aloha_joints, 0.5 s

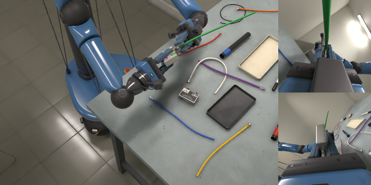R joints 20 25 48 94 -102 120, 567 -160 224, 16 98 12, 70 -3 -71, 24. L joints -14 23 46 114 -71 -71, 573 -106 227, 21 -95 25, -70 3 71, 21. Torso joints 775. Base. Camera 876 -720 932, -35 44 -83, 79 61 -1
[-0.244, 0.400, 0.809, 1.989, -1.246, -1.232, 0.23, 0.346, 0.439, 0.833, 1.634, -1.781, 2.088, 0.26, 0.775, 0.000, 0.000, 0.000]

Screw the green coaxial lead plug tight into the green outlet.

[-0.245, 0.404, 0.802, 1.989, -1.247, -1.234, 0.00, 0.346, 0.439, 0.833, 1.636, -1.781, 2.089, 0.01, 0.775, 0.000, 0.000, 0.000]
